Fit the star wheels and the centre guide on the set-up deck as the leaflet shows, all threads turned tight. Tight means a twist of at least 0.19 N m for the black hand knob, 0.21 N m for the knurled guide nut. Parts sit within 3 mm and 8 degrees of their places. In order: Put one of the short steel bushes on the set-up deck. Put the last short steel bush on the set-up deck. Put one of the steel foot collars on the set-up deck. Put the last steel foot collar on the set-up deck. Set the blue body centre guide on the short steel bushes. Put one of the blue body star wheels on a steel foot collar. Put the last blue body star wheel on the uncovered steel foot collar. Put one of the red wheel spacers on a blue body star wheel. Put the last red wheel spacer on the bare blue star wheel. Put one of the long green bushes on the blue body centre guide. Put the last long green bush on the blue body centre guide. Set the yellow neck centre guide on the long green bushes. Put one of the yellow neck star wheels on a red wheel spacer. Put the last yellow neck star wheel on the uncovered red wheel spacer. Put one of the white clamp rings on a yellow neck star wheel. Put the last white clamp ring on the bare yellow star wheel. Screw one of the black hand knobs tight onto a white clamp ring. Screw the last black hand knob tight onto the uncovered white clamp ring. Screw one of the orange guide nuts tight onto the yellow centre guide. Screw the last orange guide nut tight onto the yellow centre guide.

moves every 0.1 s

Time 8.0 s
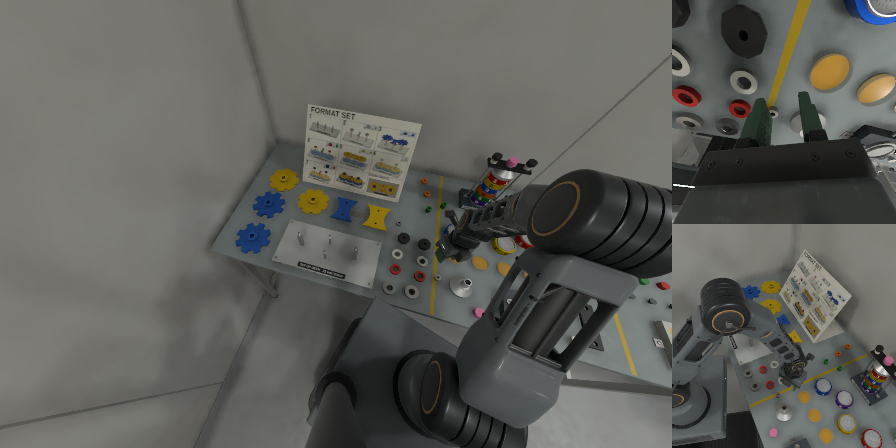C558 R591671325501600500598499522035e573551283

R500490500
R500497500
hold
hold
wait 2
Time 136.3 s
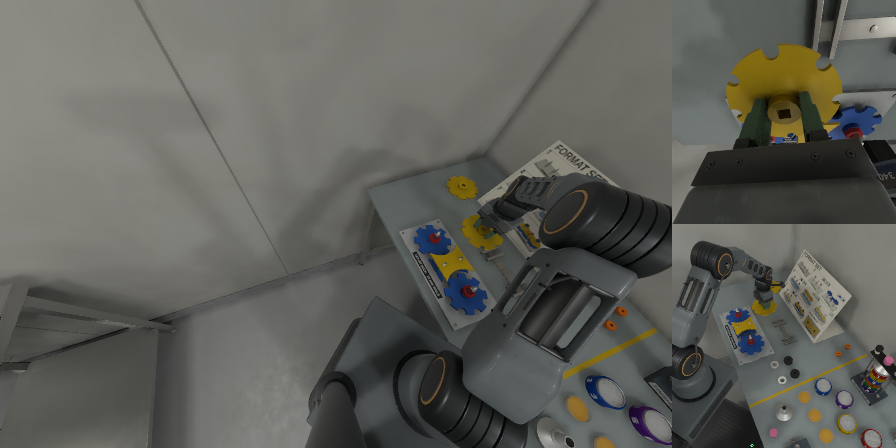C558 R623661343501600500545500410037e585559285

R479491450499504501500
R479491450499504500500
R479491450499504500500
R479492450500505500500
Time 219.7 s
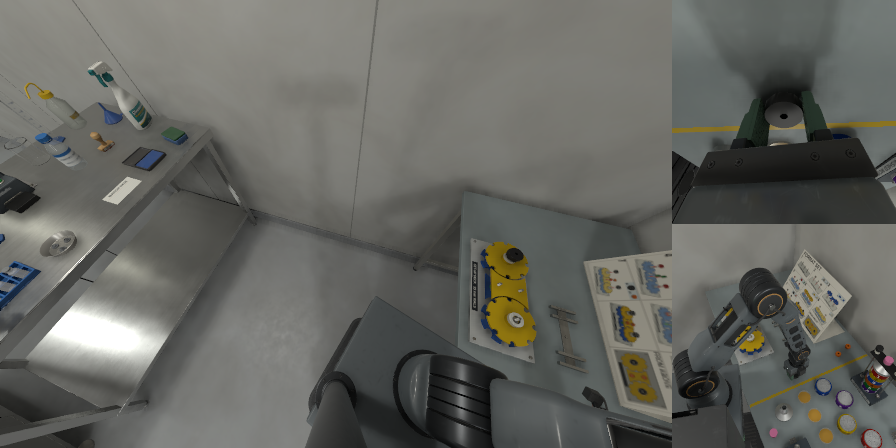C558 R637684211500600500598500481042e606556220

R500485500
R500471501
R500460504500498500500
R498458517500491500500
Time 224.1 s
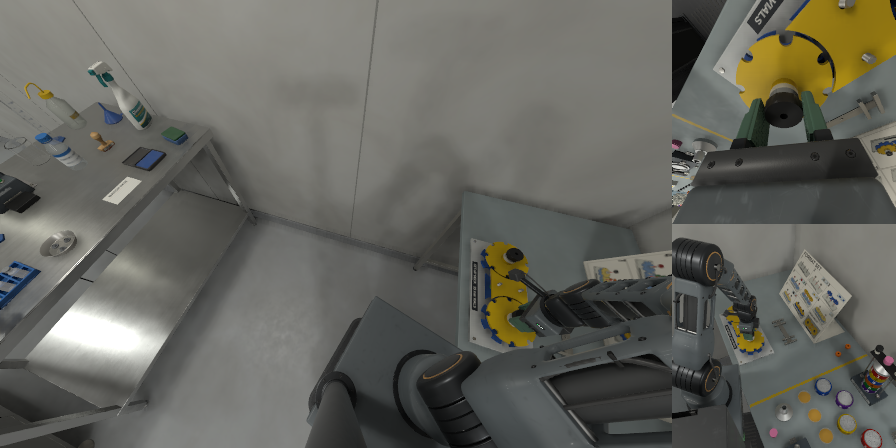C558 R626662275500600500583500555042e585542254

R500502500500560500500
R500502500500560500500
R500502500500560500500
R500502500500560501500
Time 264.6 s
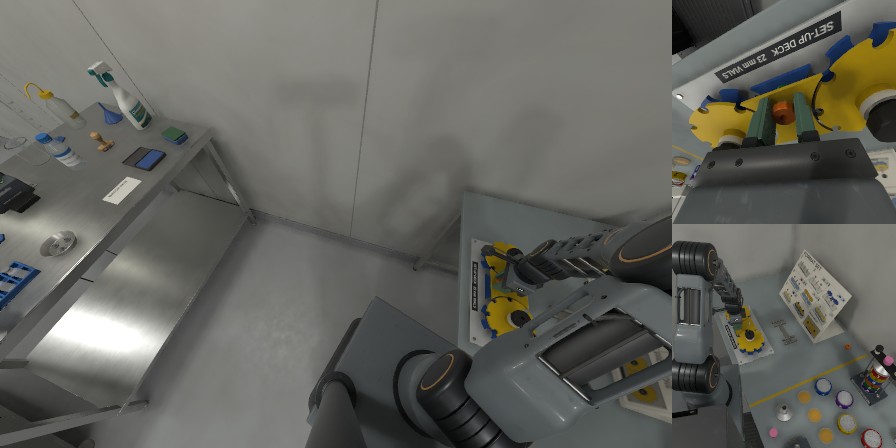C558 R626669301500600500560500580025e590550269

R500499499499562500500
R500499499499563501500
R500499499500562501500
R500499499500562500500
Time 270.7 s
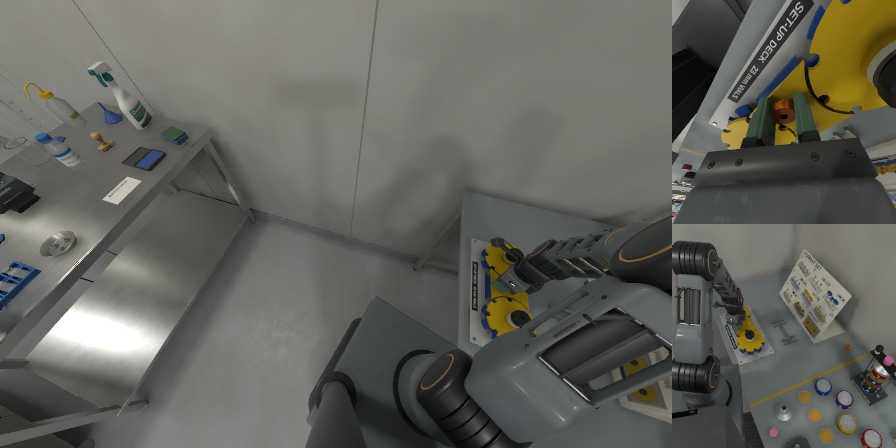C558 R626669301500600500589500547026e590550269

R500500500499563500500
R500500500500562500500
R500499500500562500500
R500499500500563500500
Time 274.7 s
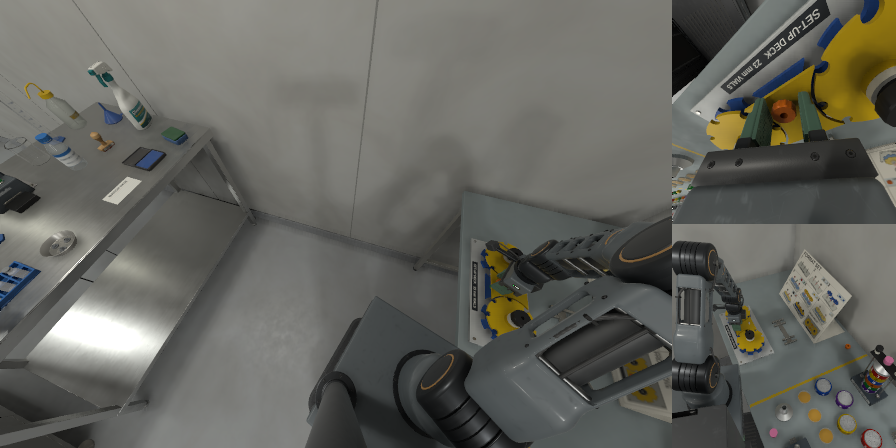C558 R626669301500600500560500580035e590550269

R500500500500437499500
R500500500501437500480
R500500500501438500500
R500499500500442500500
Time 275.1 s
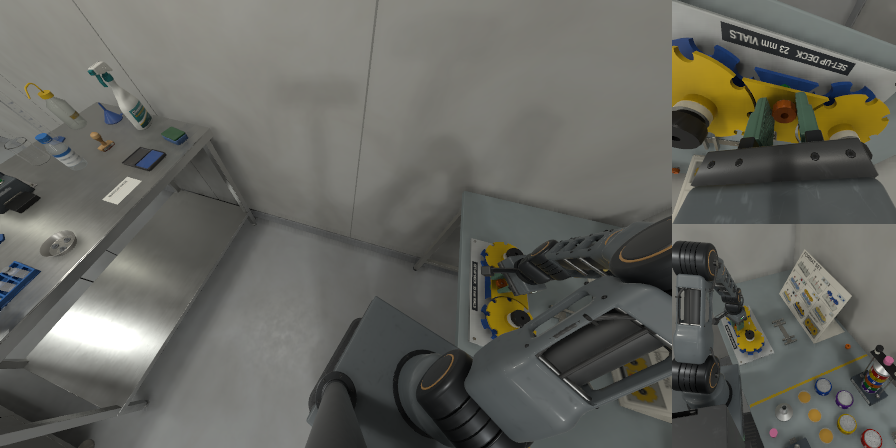C558 R626669301500600501476500597027e590550269

R500500500500462500500
hold
hold
R499500499500500500500
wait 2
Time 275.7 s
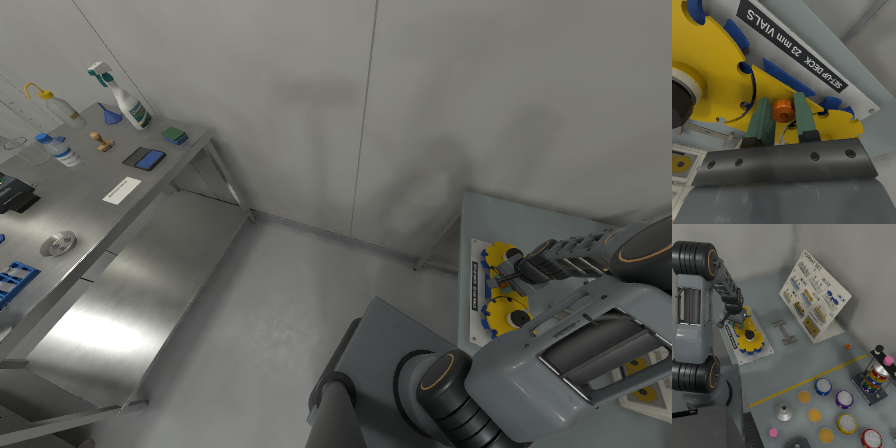C558 R626669301500600500454500589026e590550269

R499500499500525500500
R499500499500550500500
R499500499499562500500
R499500499499563500500
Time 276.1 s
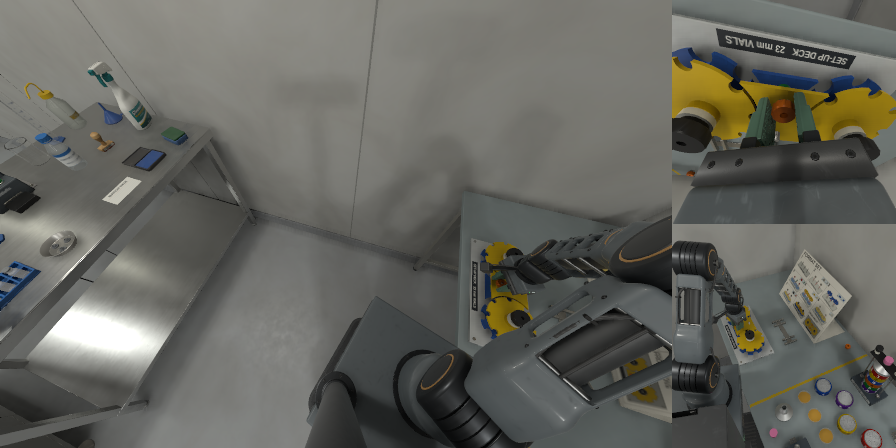C558 R626669301500600500507500600026e590550269

R499500499499564500500
R499499500499563500500
R499499500499562501500
R499499500500563501500
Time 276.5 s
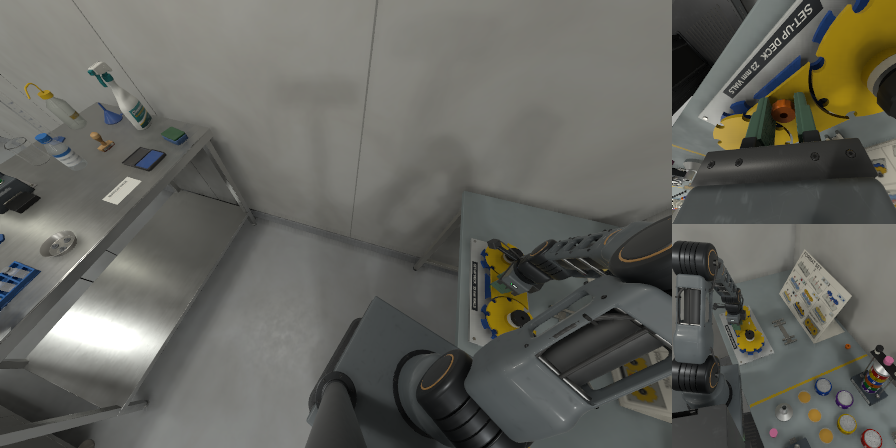C558 R626669301501600500582500557026e590550269

R500499500500563501500
R500499500500562500500
R500499500500563500500
R500499500500563501500
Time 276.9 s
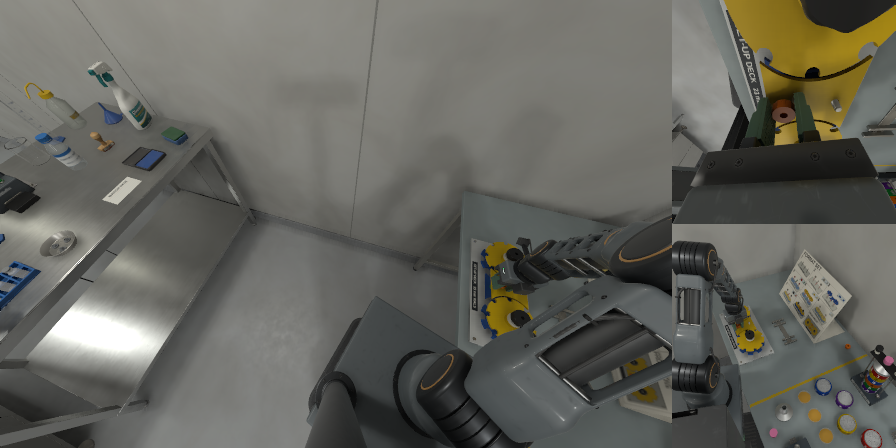C558 R626669300500600500596500471026e590550269

R500499500500562501500
R500499500500562500500
R501499500500563500500
R501499500500562500500
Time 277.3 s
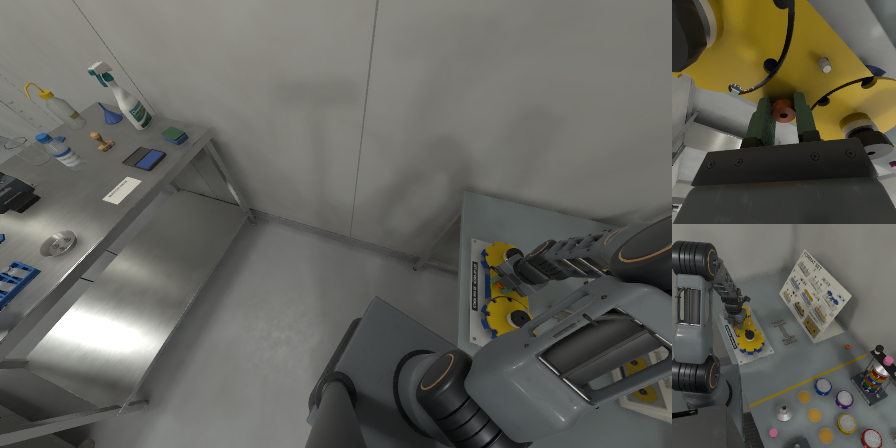C558 R626669301500600500537500407026e590550269

R501499500499562500500
R501499500499562500500
R501499499500562500500
R501499499500563500500
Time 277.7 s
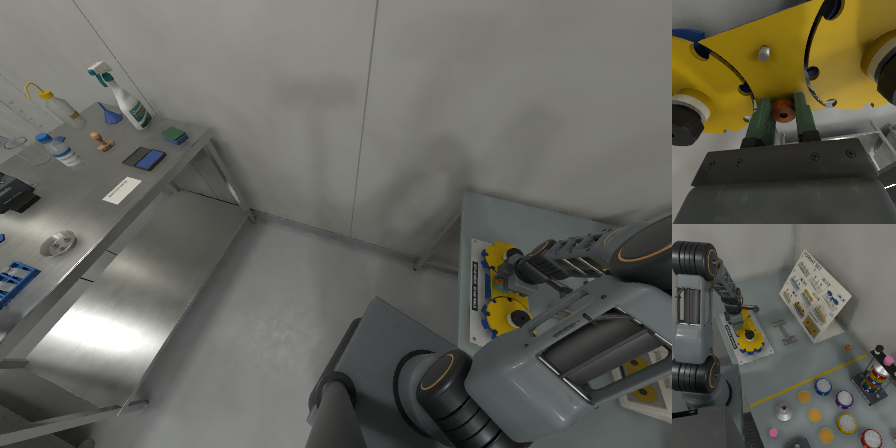C558 R626669301500600500452500413026e590550269

R501499499500563500500
R501499499499562500500
R500499499499562500500
R500499499500563500510
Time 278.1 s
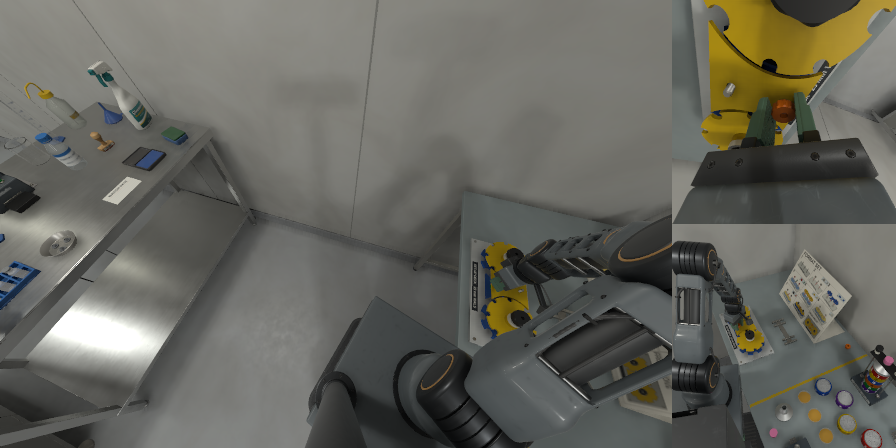C558 R626669301500600500401500483026e590551269

R500499499500563500509
R500499499500555500500
R500499499500512501500
R500499499500467501500
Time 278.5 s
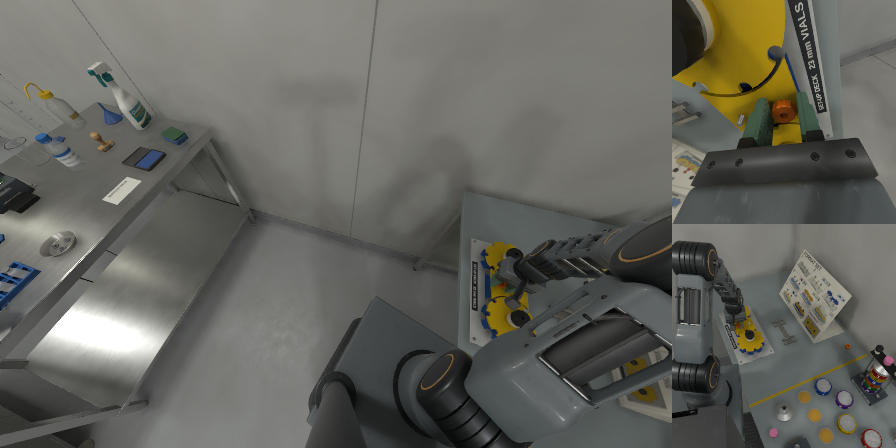C558 R626669301500600500410500544035e590550269

R500499499500443500500
R500500500500438499500
R500500500500438500500
R500500500500438500500
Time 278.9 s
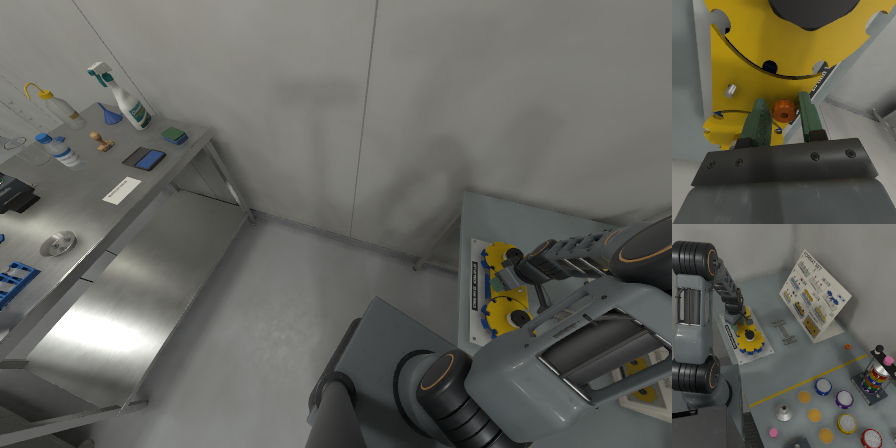C558 R626669301500600500407500462035e590550269

R500500500500437500500
R500500500501437500500
R500500500500437500500
R500500500500438500500
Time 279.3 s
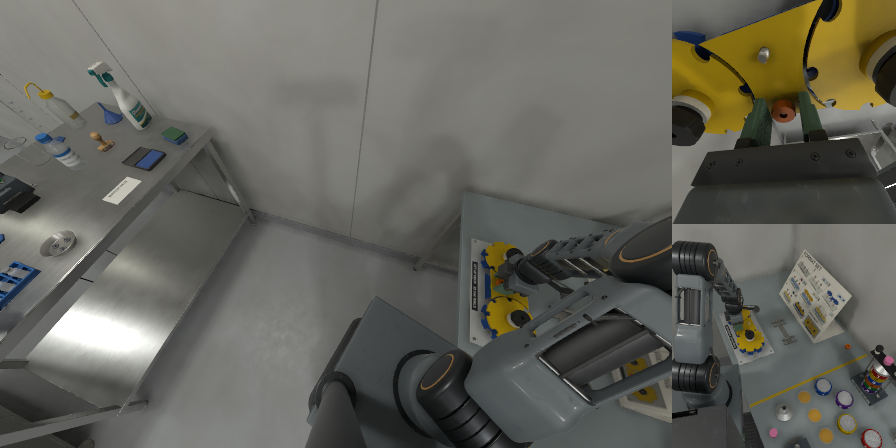C558 R626669300500600500471500404035e590550269

R500500500500438500500
R500500500500438501500
R500500500500438500500
R500500500501437500500
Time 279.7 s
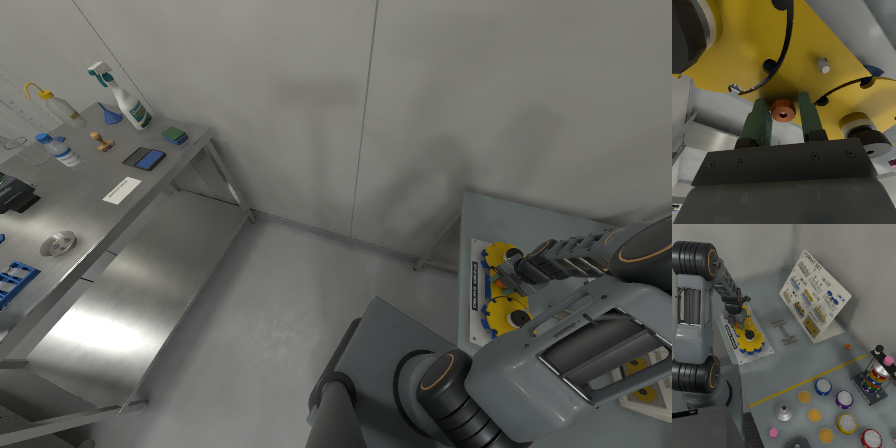C558 R626669301500600500557500418035e590550269

R500500500501437500500
R500500500500438500500
R500500500500438500500
R500500500500438500500
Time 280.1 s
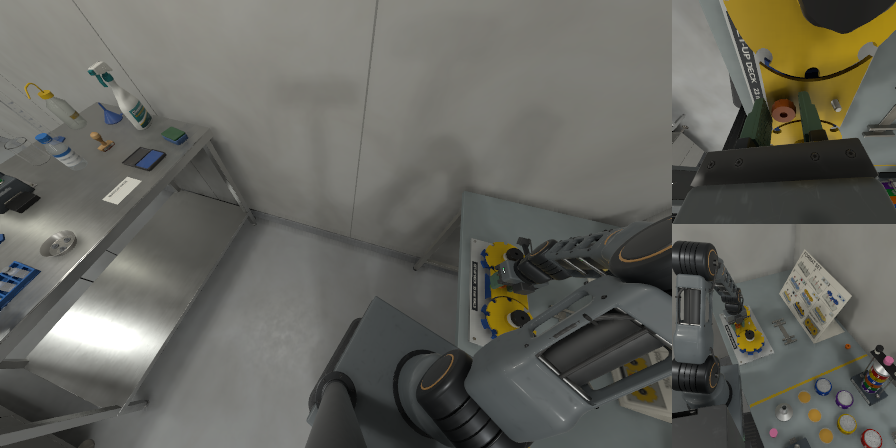C558 R626669301500600500600500492035e590550269

R500500500500438500500
R500500500500438500500
R500500500501437500500
R500500500501437500500
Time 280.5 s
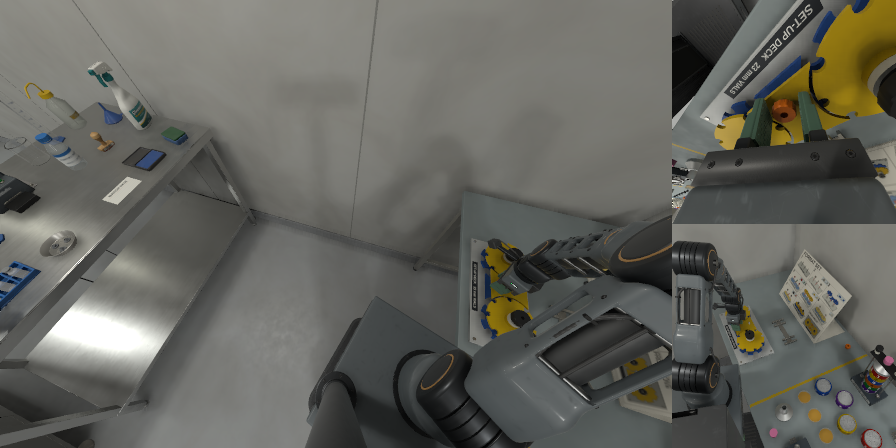C558 R626669301500600500568500573035e590550269

R500499500500438500500
R500499500500438500480
R500500500501437500500
R500500500501445500500
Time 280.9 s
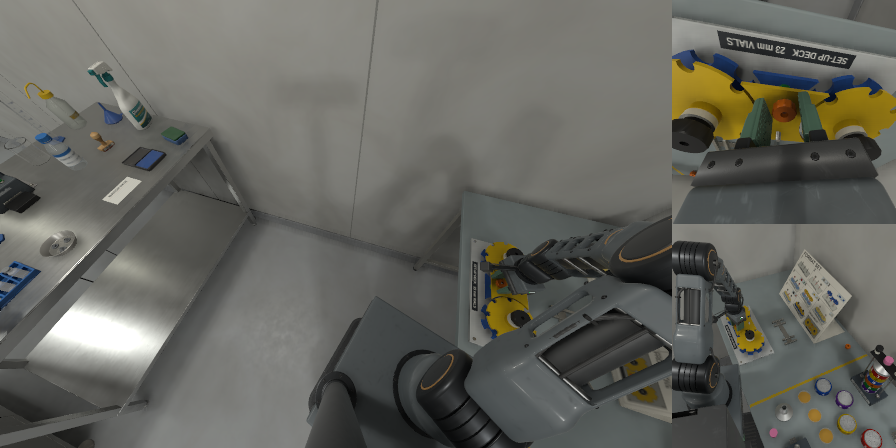C558 R626669301500600500486500599035e590550269

R500500500500487500500
R500500500500532500500
R500500499500557500500
R500500499499561500500
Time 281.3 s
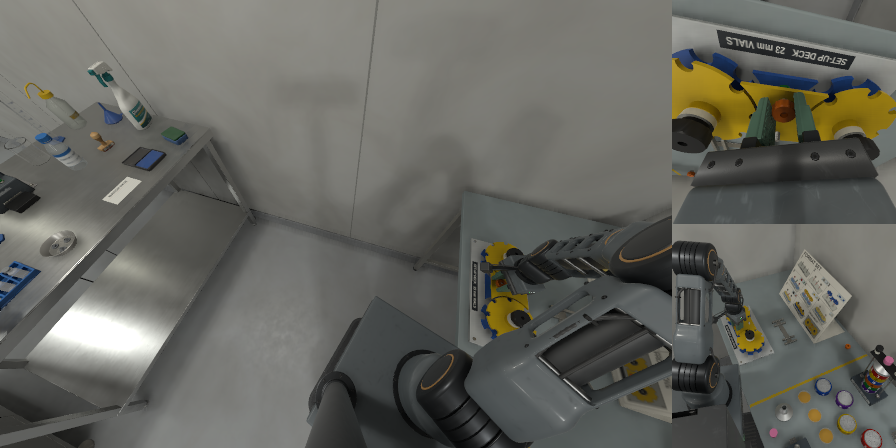C558 R626669301500600500507500600026e590550269

R500500499499562500500
R500500499499561500500
R500500499499561500500
R500500499499561500500
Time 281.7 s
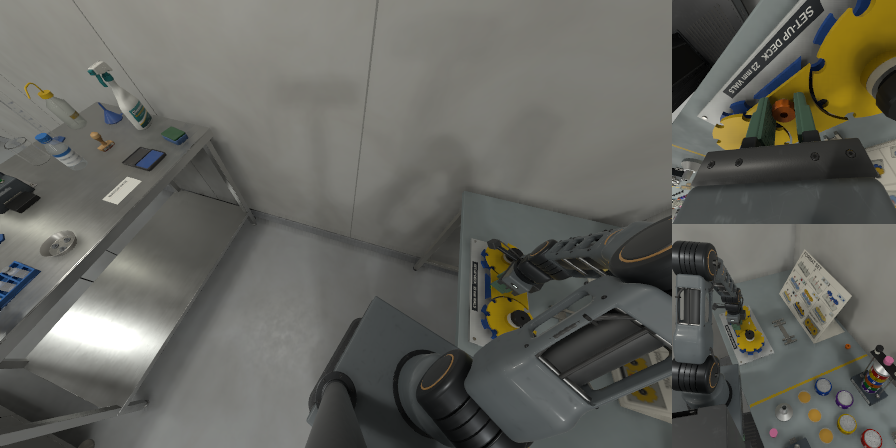C558 R626669301500600500575500567026e590550269

R500500499500561500500
R500500499500562501500
R500500499500561501500
R500500499499561501500
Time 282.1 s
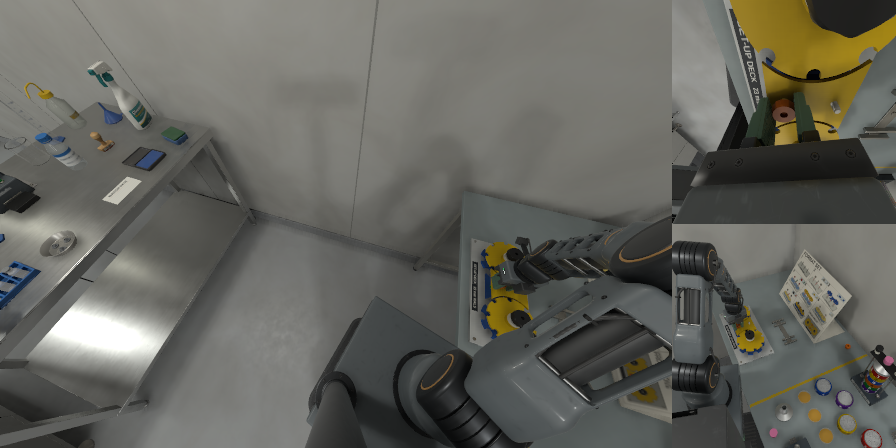C558 R626669301500600500597500475026e590550269

R500500499499561501500
R500500499500561500500
R500500499500561500500
R500500499499561500500
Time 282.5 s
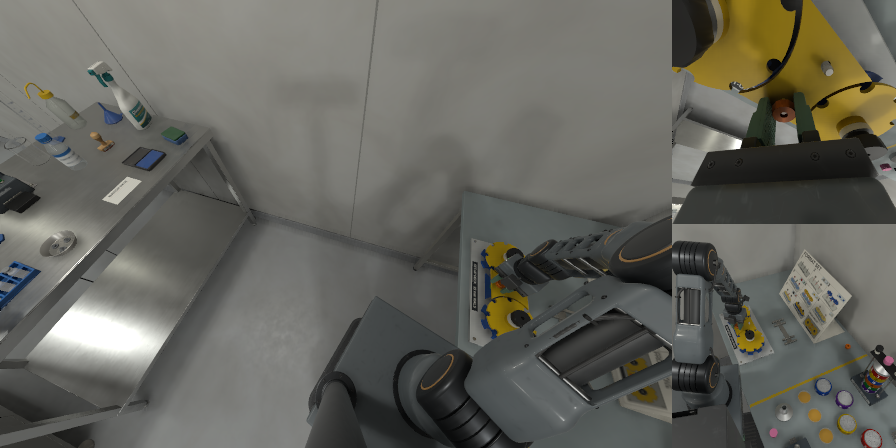C558 R626669301500600500543500410026e590550269

R500500499499561500500
R500499499499562500500
R500499499500562500500
R500500499500559500500
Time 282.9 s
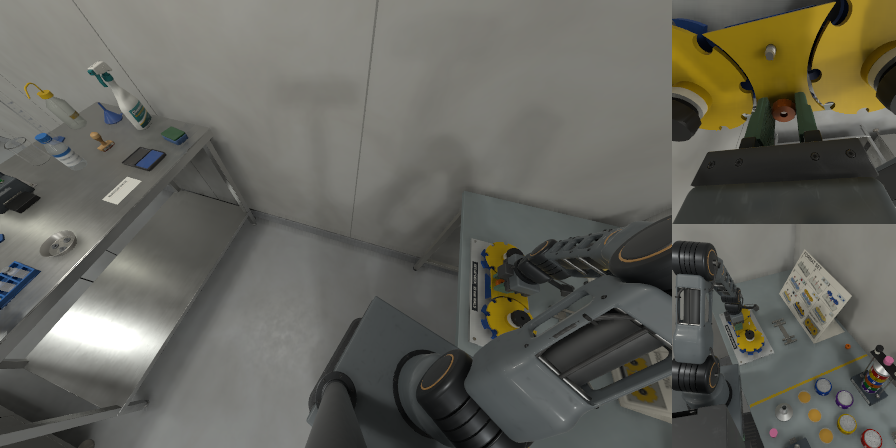C558 R626669301500600500459500409028e590550269

R500500499499538500500
R500500500500516500500
hold
hold
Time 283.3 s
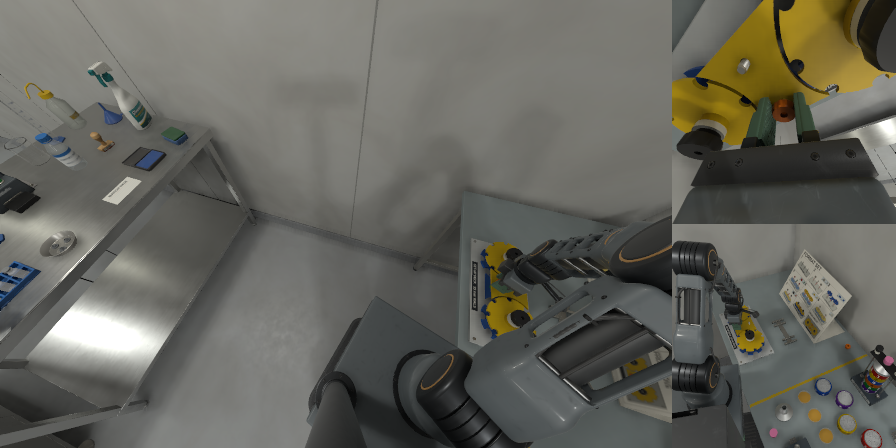C558 R626669301500600500431500427025e590550269

R500500500499523500500
R500500500499541500500
R500500500500533500500
R500500500500514500500
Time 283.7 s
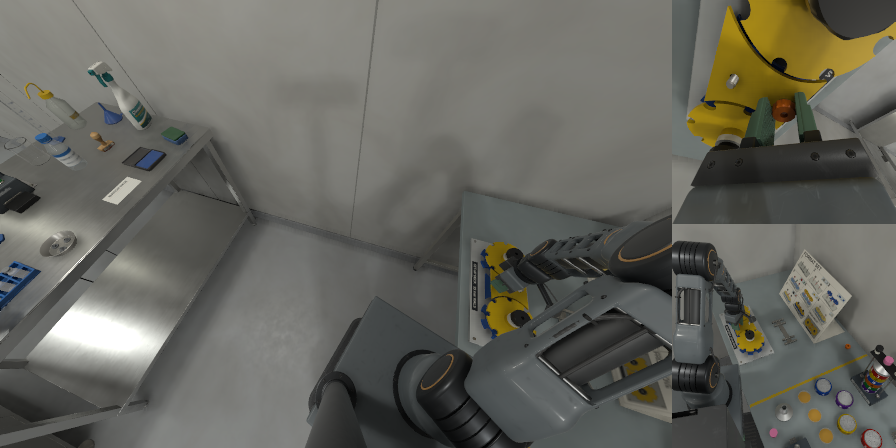C558 R626669301500600500410500457027e590550269

hold
hold
R500500500500501500510
R500500500500501500509
hold
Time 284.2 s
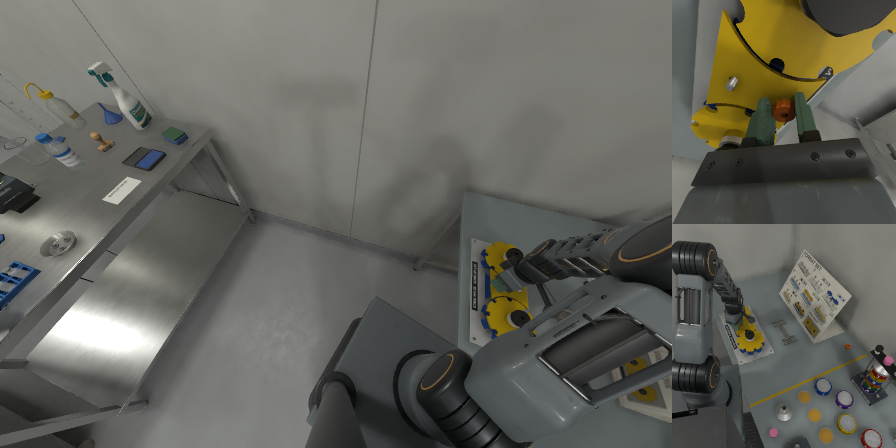C558 R626669301500600500409500459028e590550269

hold
hold
hold
R500498500
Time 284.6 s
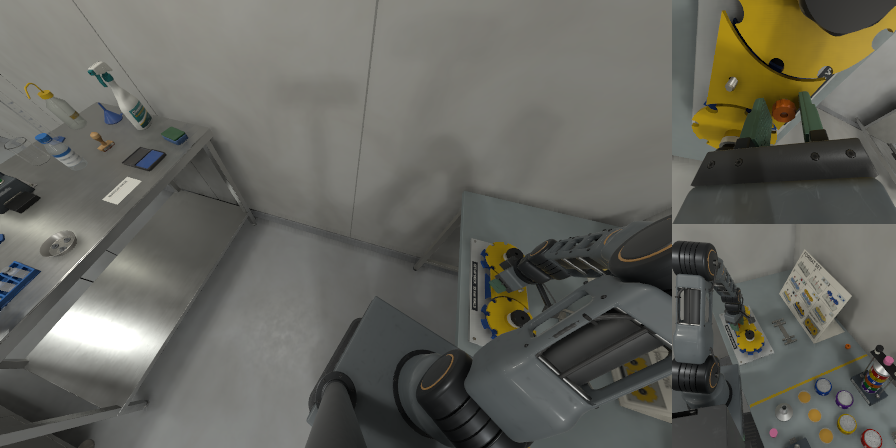C558 R626669301500600500409500459036e590550269

R500490500
R501480498500500500506
R507472488500499500500
R515471476500496500500
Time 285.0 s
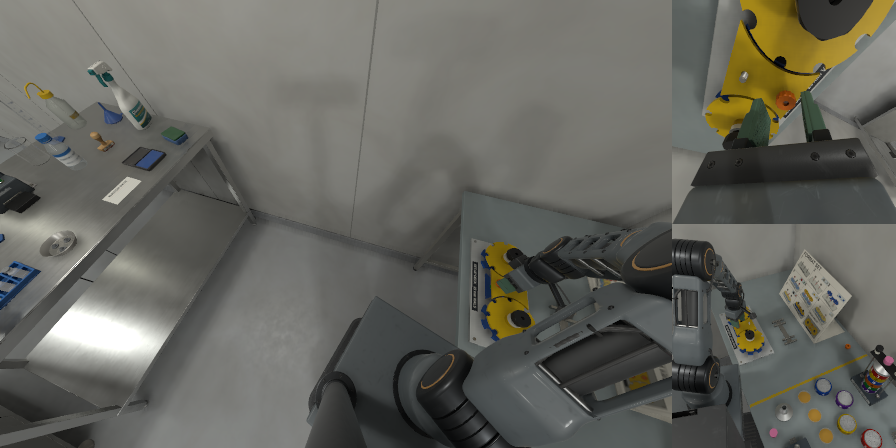C558 R628660297500600500409500459042e587547265

R522480464499491499500
R526491457497486497500
R528499453497484496500
R530503451497485497500
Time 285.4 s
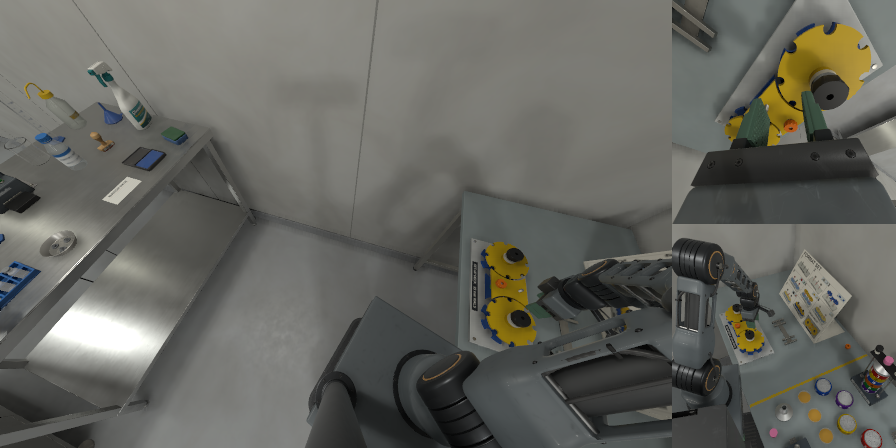C558 R637657282504600498417502444042e587544256

R530505450497486497500
R530506450497486497500
R530506450497486497500
R531506450497486497500
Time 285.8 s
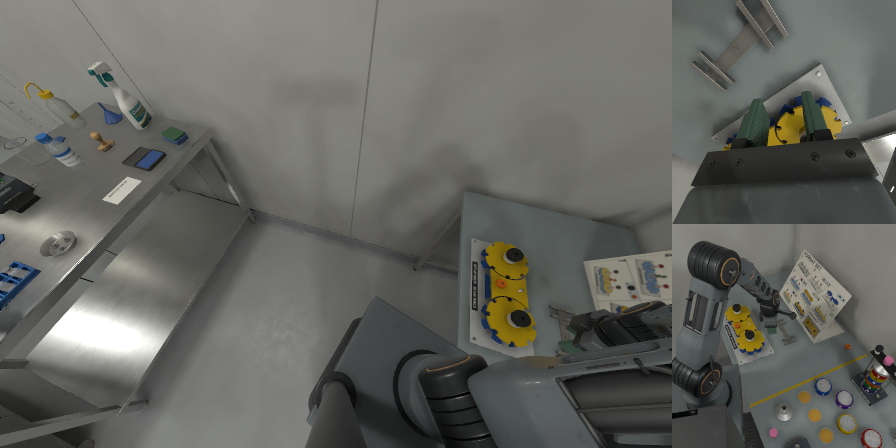C558 R650659262508600495430502429042e593545248

R531506451497485496500
R530506451497486496500
R530506450497486497500
R531506451497486497500
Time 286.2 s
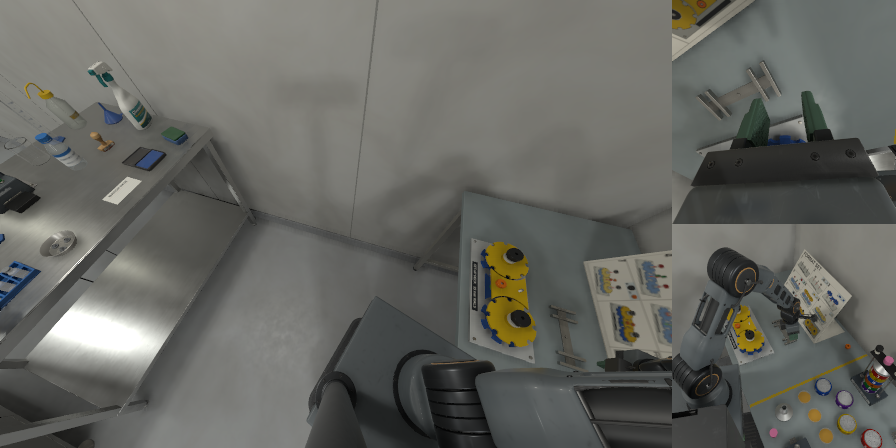C558 R664661239514599494448502415042e600549240

R531506451497486497500
R532505452498485496500
R534505454498485496500
R536506455497485496500
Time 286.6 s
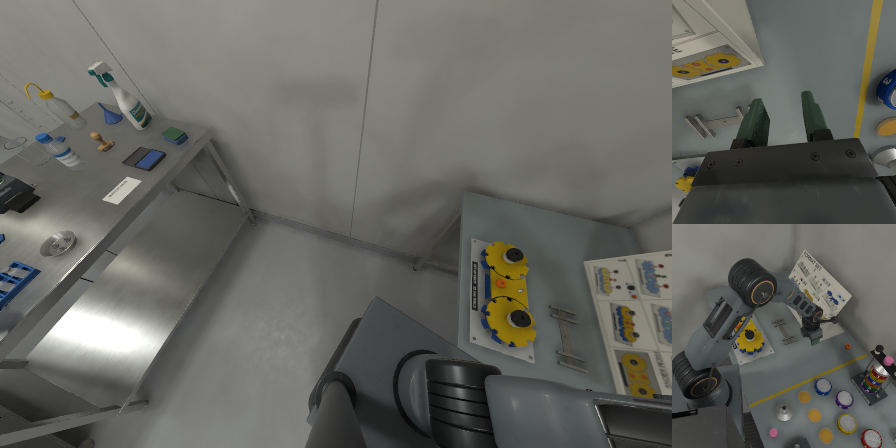C558 R677663220520598494467501406042e607555231

R539507458497484496500
R542506461499482495500
R545506466500481495500
R546506470499481494500
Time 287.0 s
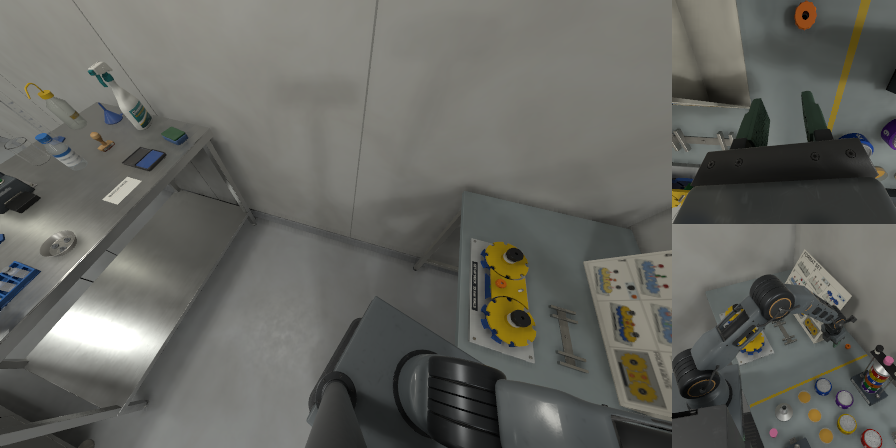C558 R695665204527596499492501400042e615566222

R545506475499481494500
R541506478500481494500
R536507482500484495500
R530508485500488496500
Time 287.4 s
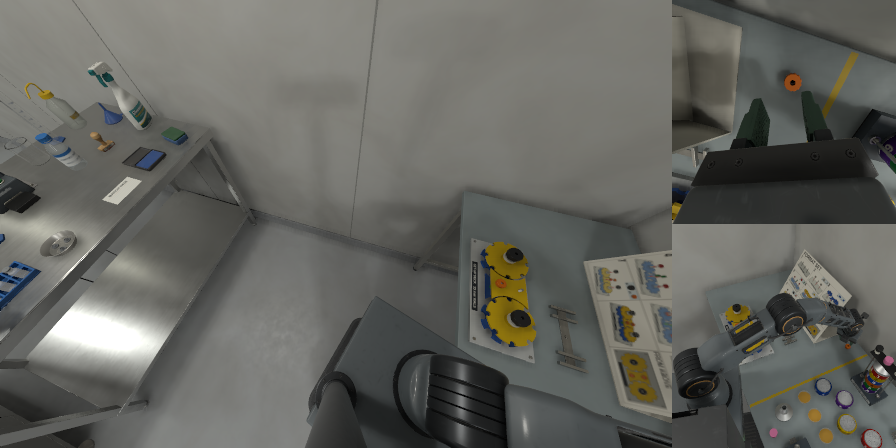C558 R711668195532594506516500401042e622581215

R521510490500493498500
R513510494
R506507498
hold
